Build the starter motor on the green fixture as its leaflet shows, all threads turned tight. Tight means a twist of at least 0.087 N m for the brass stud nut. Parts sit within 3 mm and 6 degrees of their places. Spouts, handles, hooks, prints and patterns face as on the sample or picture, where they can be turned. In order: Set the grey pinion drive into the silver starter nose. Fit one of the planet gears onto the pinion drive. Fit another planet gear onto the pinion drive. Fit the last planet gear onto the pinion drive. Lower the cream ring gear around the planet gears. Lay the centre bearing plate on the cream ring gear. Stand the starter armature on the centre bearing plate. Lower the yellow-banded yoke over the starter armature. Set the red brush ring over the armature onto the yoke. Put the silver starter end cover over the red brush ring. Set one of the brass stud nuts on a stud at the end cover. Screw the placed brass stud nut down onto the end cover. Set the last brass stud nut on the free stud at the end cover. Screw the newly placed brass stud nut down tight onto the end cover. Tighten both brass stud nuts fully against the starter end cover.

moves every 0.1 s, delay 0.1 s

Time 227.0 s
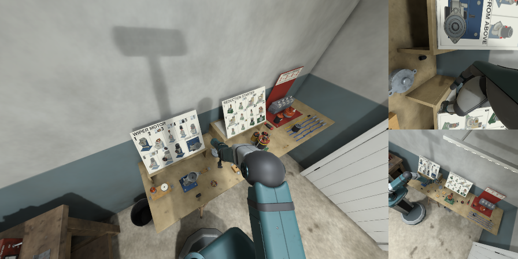C550 R551696381549571550428500570018t515523624i515570625m507543574e550585285 E562550

R498534511
R499535504
R499535500
R499533499
R499526499
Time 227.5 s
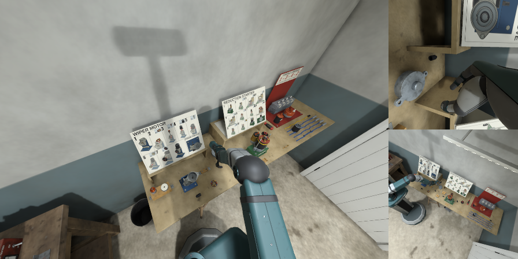C550 R550714384549571550428500570018t515523624i515570625m507543574e550602290 E562550

R499518500
R499509500
hold
R500500499
hold
R500501500
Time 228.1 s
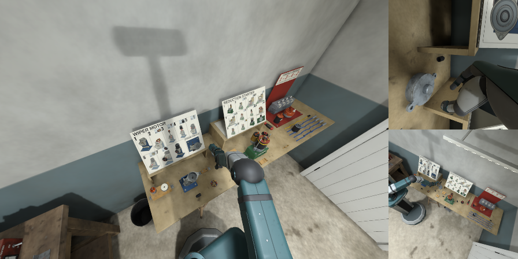C550 R550719384549571551428500569018t515523624i515570625m507543574e550606290 E562550

R500506500
R500512499
R501517499
R501520500
R500521499
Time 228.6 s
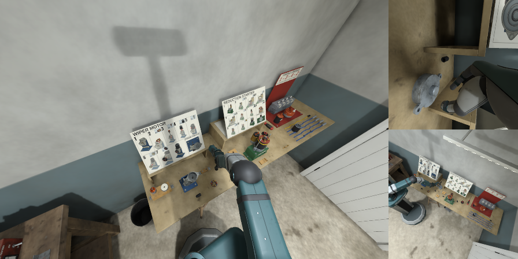C550 R551726384549571551428500570018t515523624i515570625m507543574e550612291 E562550

R500519499
R499514500
R500511500
R500506499
hold
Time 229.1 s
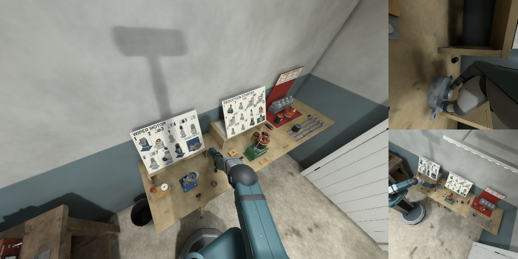C550 R551733384549571551428500570018t515524624i515570625m507543574e550619291 E562550

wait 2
Rt500505500i500494500
hold
Rt501505500i501494500
Rt501504500i501499500
R500500500t500504500
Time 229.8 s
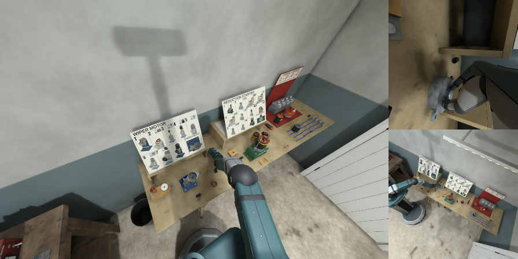C550 R550733384549571551428500569011t515528624i515566626m507543574e550619291 E562550

Rt500502499i500495499
Rt501507498i501488497m500500498
Rt501512496i502484495m500500497
Rt501507498i501491497m500500497
Rt501506499i501494499m500500497
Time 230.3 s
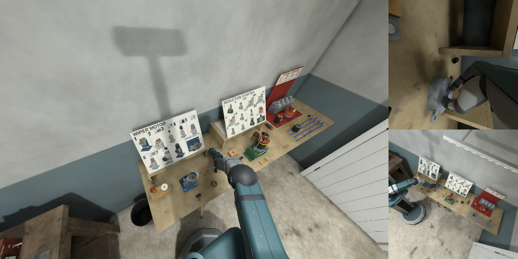C550 R550733384549571551428500569009t515529624i515563625m507544572e550619291 E562550

Rm500500497
Rm500500497
Rt501507498m500500497
R500497500
R500490500i501494498m500500497
R500481501
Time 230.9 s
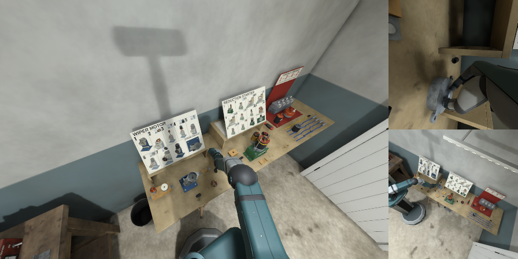C550 R550732384549571551428500569010t515529624i515563626m507544567e550618291 E562550

R500473500
R500472500i501493498m500501498
R500476500t501509498i501491498
R500484500t501510497i501490497
Rt501512497i502488497m500500499
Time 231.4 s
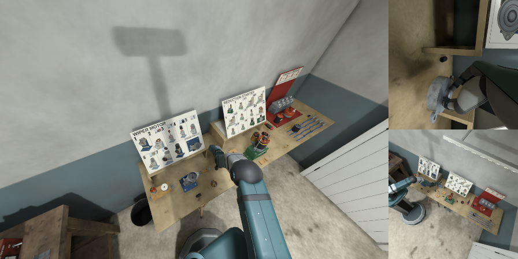C550 R550720384549571551428500569010t515529624i515563625m507545564e549606290 E562550

Rt501514496i502487496
Rt501515496i502486495
hold
R500496500
R500489500
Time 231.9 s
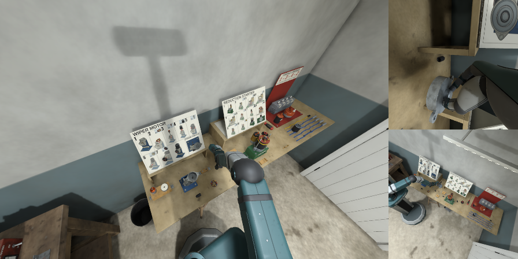C550 R550719384549571551428500569009t515529624i515562625m507545563e549606290 E562550

R500478500
R501467500
R500459499501500500500
R498454497
R491455492500498500500
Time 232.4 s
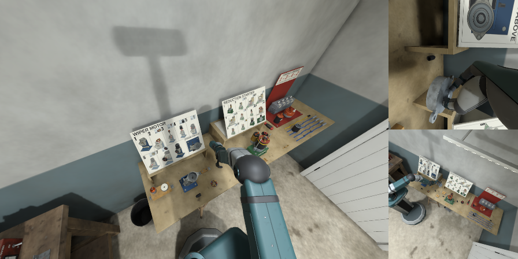C550 R550704384549570551428500569009t515529624i515562625m507545563e549591287 E562550

R481460484500497500500
R471469476500495500500
R465478471500494500500
R462483469500493500500
R461484468500492500500
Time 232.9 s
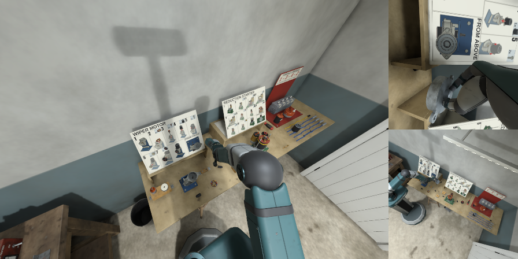C550 R537688373545570555423499563009t515529624i515562625m507545563e543574278 E562550

R461484468500492500500
R460484468499492500500
R460484468499492500500
R460484468500491500500
R460484468500491500500
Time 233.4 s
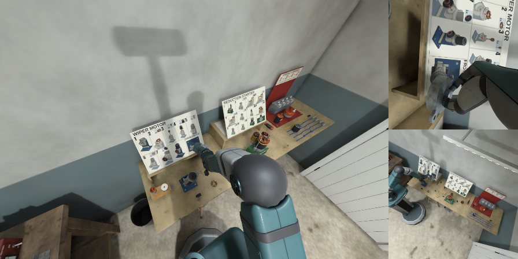C550 R516679357536570561414500551009t515529624i515562625m507545563e535563268 E562550

R460484468500491500500
R460484468500491500500
R460485468500490500500
R459484468499490500500
R459484468499490500500
